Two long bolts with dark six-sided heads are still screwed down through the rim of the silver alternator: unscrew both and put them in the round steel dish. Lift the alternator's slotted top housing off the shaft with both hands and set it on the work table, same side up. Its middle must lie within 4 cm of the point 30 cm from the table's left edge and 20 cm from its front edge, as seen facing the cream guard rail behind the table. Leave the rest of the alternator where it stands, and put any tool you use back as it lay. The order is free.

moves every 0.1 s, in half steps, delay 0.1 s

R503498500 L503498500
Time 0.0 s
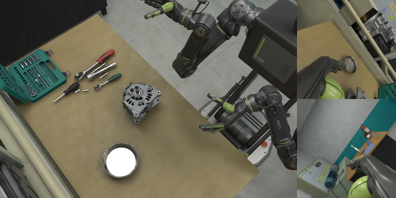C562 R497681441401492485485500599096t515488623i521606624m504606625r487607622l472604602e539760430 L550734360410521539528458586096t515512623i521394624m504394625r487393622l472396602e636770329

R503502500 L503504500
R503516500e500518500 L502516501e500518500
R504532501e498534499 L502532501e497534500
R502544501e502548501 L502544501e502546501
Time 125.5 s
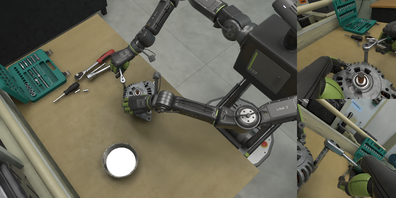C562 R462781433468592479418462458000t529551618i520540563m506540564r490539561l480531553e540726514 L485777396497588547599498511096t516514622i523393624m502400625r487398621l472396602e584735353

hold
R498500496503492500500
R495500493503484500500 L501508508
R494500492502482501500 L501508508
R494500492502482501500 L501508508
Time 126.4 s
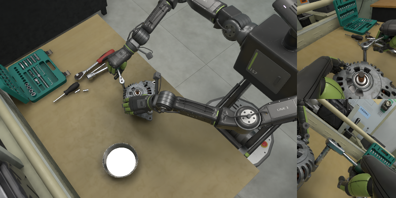C562 R460781431472592474426462445000t529551618i520540563m505540564r491536559l480530553e539730513 L486777396497588547599497512096t519512623i522393623m502400625r487398621l472396602e584735352

Rm500500499r499502494
Rm501500499r498502496
R503500500499494502500
R500500497496492507500 L501510508
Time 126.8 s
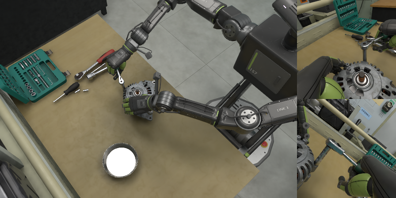C562 R459781431472592474426462445000t529551618i520540563m505540564r490536559l480530553e539730513 L486777396497588547599497512096t519511623i522393623m502400625r487398621l472396602e584735352

R495500493495490516500
R496498492492488519500
R499500492492488519500 L501508508
R501500493493488515500
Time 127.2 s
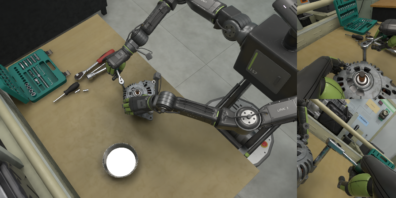C562 R457780430463587468433451444000t529551618i520540563m505540563r490536558l480530553e539730513 L486777395497588547599497512096t521511623i522393623m501401625r487398621l472396602e584735351

R501502493494488513500 L501508508
R499502492494488513500
R499504492493488515500e511540506 L501508508
R499504492493488515500 L502508507
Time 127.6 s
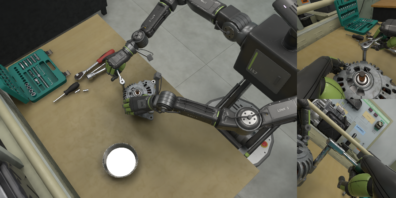C562 R456779428455581462441441444000t529551618i520540563m505540563r490535558l480530554e540735514 L486777395496588547599498513096t522511623i521393623m501401625r487398621l472396602e584735350

R499504494497490510500
L501508508
hold
hold
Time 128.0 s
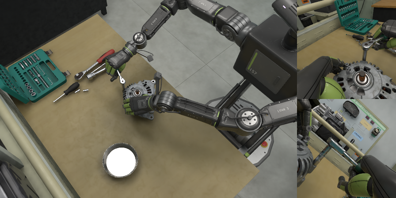C562 R455779428452577458446436445000t529551618i520540563m505540563r490535558l480530554e541740514 L486777395496588547599498513096t523511623i521393623m501401625r487398621l472396602e584735350

R500504490506486499500 L502508507
R498504483510478498500 L503508505
R498504483511476496500 L503508505
R500504484511476496500m500500501r500504501 L503508505
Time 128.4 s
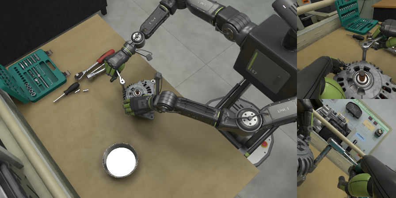C562 R454779426456579457449439439000t529551618i520540563m505540563r490535558l480530554e538736512 L486777395495588547599498514096t525511623i521393623m501401625r487398621l472396602e585735349

R500506487508482499500r500506502 L503508505i502507502
R502506488m501501501r501506503 Lt485484501
Rr500505500 Li501507502
Rr500500499
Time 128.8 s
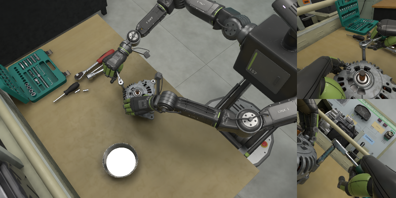C562 R454780425461581456454442433000t529551618i520540563m506540564r491541561l480532553e537736511 L486777395495588547599498513096t523510623i523393623m502401625r487398621l472396602e585735349

R501496498500498500500r500497498 L506510505t488484501
Rm499499499
R504496498499500504500
R504496498498500509500e507518504
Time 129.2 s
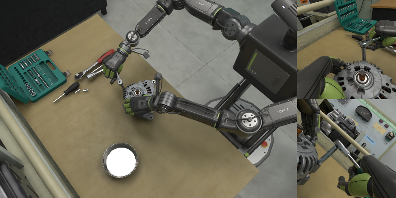C562 R454780424462581455455441433000t529551618i520540563m506540564r491539559l480532553e537737511 L486777395496588547599498512096t523509623i523392623m502400625r487398621l472396602e585735348

R506496499500500510500
R506496499500500510500
R505494497498500512500
R506494499497500510500
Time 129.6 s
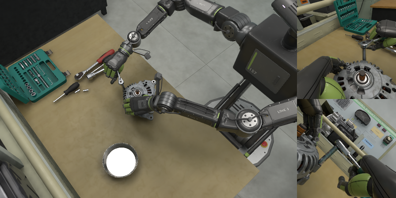C562 R455779424456577454459437433000t529551618i520540563m505540564r491538559l480532553e539741512 L486777395496588547599498512096t523509623i523392623m502400625r487398621l472396602e585735348

R504496501498502509500
hold
hold
Rt497510495
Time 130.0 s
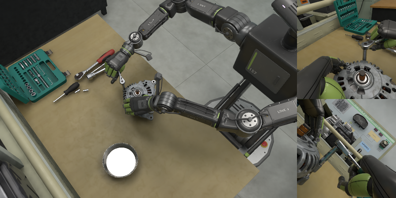C562 R455779424452574453462435434000t529551618i520540563m505540564r491538559l480532553e540744513 L486777395496588547599498512096t523509623i523392623m502400625r487398621l472396602e585735348

Rt493517492
Rt494516492
Rt496513493
hold
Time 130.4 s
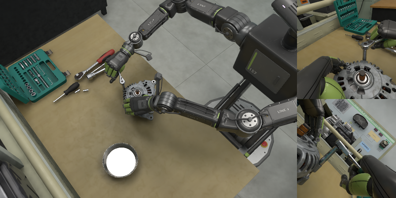C562 R455779424452575453462435434000t524558615i520541562m505540564r491538559l480532553e540744513 L486777395496588547599498512096t523509623i523392623m502400625r487398621l472396602e585735348

Rt498512493
Rt498512493
Rt498512492
hold
Rt498512492
Rt498512492
Rt498512492
hold
R501496498500498500500t498512492
R500494497501494498500t500515490
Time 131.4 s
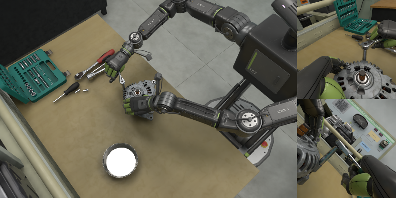C562 R455779424453574453463435434000t524561613i520541562m505540564r491538559l480532553e540744513 L486777395496588547599498512096t523509623i523392623m502400625r487398621l472396602e585735348

R500492497
R501490498
R503492500
R503490500
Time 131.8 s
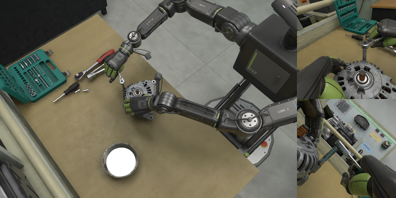C562 R455778424454575453464435433000t525561612i520542562m505540564r491538559l480532553e539742512 L486777395496588547599498512096t523509623i523392623m502400625r487398621l472396602e585735348

R503490500
R500490500
hold
hold
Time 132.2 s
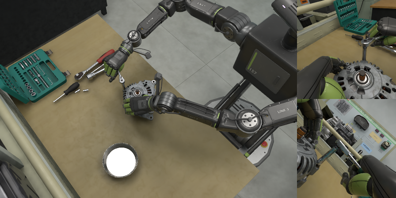C562 R455777424454575453464435433000t525561612i520542562m505540564r491538559l480532553e539741512 L486777395496588547599498512096t523509623i523392623m502400625r487398621l472396602e585735349

R503496500
hold
hold
R502498501500500503500
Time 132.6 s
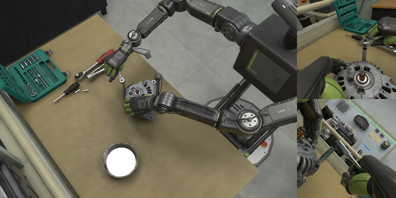C562 R455777424454575453463435433000t525561612i520542562m505540564r491538559l480532553e539741512 L486777395496588547599498512096t523509623i523392623m502400625r487398621l472396602e585735349

R502498501501500506500
hold
R501500498
hold
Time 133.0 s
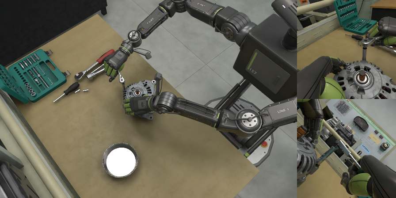C562 R454777424452574453465434433000t525561612i520542562m505540564r491538559l480532553e540743512 L486777395496588547599498512096t523509623i523392623m502400625r487398621l472396602e585735349

R503502500
R503502500
hold
hold
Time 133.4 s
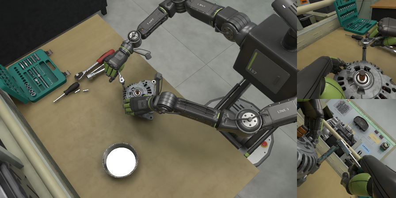C562 R455777424452574452465434433000t525561612i520542562m505540564r491538559l480532553e540743512 L486777395496588547599498512096t523509623i523392623m502400625r487398621l472396602e585735349

hold
R500494500505500507500
R499488502510500513500
R499484502513500519500
R499482502515500520500
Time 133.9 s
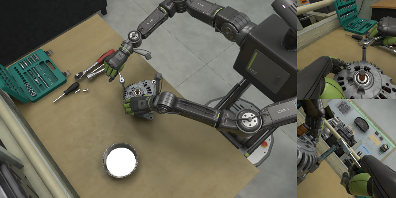C562 R454776424448573455469435431000t525561612i520542562m505540564r491538559l480532553e540742513 L486777395496588547599498512096t523509623i523392623m502400625r487398621l472396602e585735349

R497480503515500520500
R499482502515500520500
R499482502515500520500
R500482500513500519500
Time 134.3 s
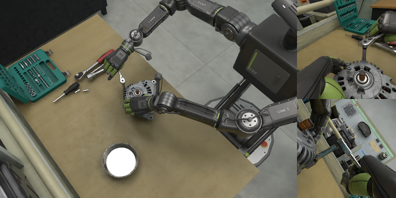C562 R453772425438569463478439424000t525561612i520542562m505540564r491538559l480532553e540739513 L486777395496588547599498512096t523509623i523392623m502400625r487398621l472396602e585735349

R501480498515500520500
R503482500515500520500
R503482500513500519500
R501486498511500514500
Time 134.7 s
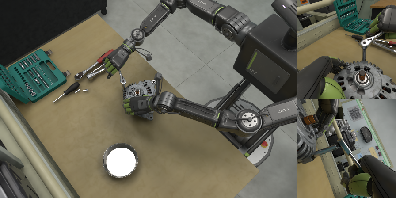C562 R453768426429563469486444418000t525561612i520542562m505540564r491538559l480532553e540737514 L486777395496588547599498511096t523509623i523392623m502400625r487398621l472396602e585735349

R501490498508500509500
hold
hold
hold
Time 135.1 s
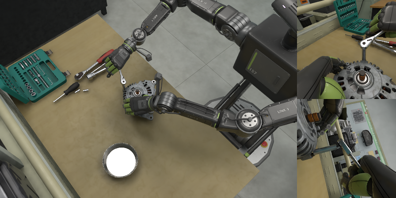C562 R452767426425560472489447416000t525561612i520542562m505540564r491538559l480532553e540735514 L486777395496588547599498512096t523509624i523392623m502400625r487398621l472396602e585735349

R501494498503500505500
R504490498507500511500
R504488498508500512500
R504490498508500512500
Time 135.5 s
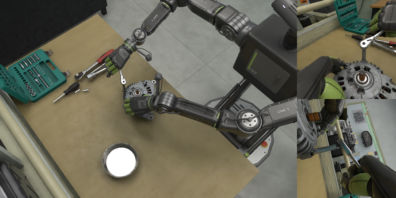C562 R453766425423558473492449414000t525561612i520542562m505540564r491538559l480532553e540735514 L486777395496588547599498511096t523509624i523392623m502400625r487398621l472396602e585735349

R504488498510500513500
R505490497510500510500
R504492498
R503496500503500503500
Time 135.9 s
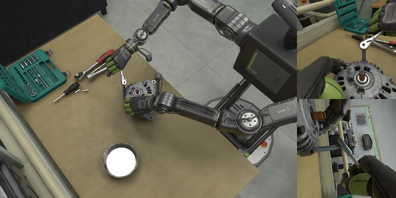C562 R453764425418553477495454411000t525561612i520542562m505540564r491538559l480532553e540733514 L486777395496588547599498511096t523509624i523392623m502400625r487398621l472396602e585735349

hold
hold
R500504500497500495500
R500510500492500488500
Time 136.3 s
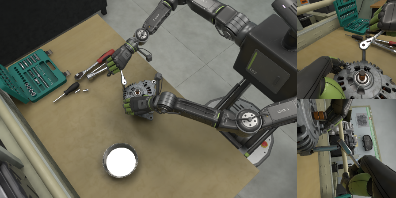C562 R453764425419553477495454411000t525561612i520542562m505540564r491538559l480532553e540733514 L486777395496588547599498511096t523509624i523392623m502400625r487398621l472396602e585735349

R500512500487500484500
R500516500487500481500
R500516500488500483500
R503516500487500481500
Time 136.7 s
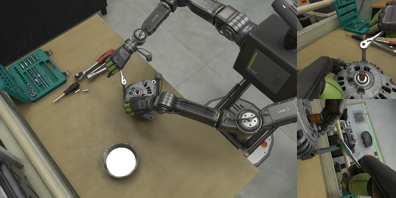C562 R453767425426561471489447416000t525561612i520542562m505540564r491538559l480532553e540736514 L486777395496588547599498511096t523509624i523392623m502400625r487398621l472396602e585735349

R503516500487500481500
R504516498488500483500
R501514498489500486500
R504512498489500486500
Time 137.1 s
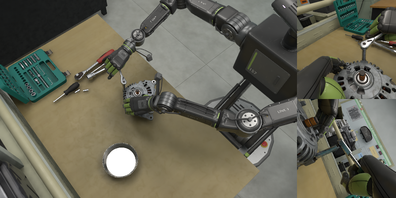C562 R454771425434567465481441422000t525561612i520542562m505540564r491538559l480532553e540740514 L486777395496588547599498511096t523509624i523392623m502400625r487398621l472396602e585735349

R504512498490500484500
R504510498491500485500
R501504498494500492500
hold
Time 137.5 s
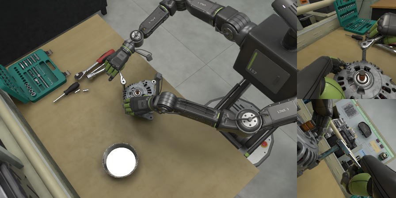C562 R454774424442571460475437426000t525561612i520542562m505540564r491538559l480532553e540741513 L486777395496588547599498511096t523509624i523392623m502400625r487398621l472396602e585735349

hold
R503496500
hold
hold
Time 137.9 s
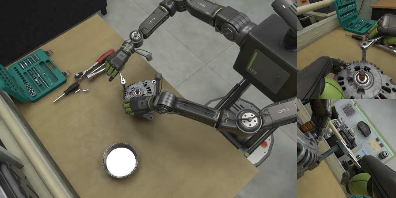C562 R454774424442570459475437427000t525561612i520542562m505540564r491538559l480532553e540742513 L486777395496588547599498511096t523509624i523392623m502400625r487398621l472396602e585735349

hold
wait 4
R500492500506500502500
R500488500511500506500
R503486500511500509500
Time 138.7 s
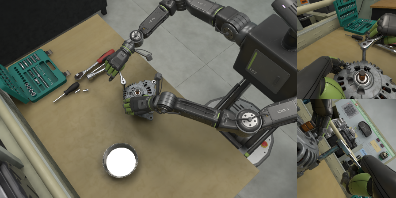C562 R454773424440571462476439424000t525561612i520542562m505540564r491538559l480532553e539739513 L486777395496588547599498511096t523509624i523392623m502400625r487398621l472396602e585735349

R503488500512500507500
R501488498512500507500
R500486500511500509500
hold
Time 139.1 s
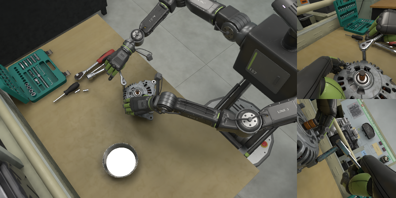C562 R454772425436570468480444420000t525561612i520542562m505540564r491538559l480532553e539734513 L486777395496588547599498511096t523509624i523392623m502400625r487398621l472396602e585735349

hold
hold
hold
R502500501500500497500
R500502503498500496500
